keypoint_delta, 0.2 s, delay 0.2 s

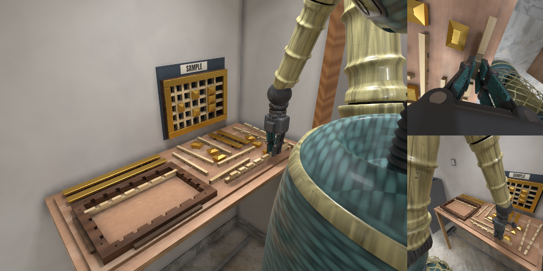R 270 464 876, 0 100 0, 65 0 -76, 12. Camera 533, -1 41 91, 100 3 0

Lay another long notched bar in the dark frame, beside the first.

R412481466508499491493499507
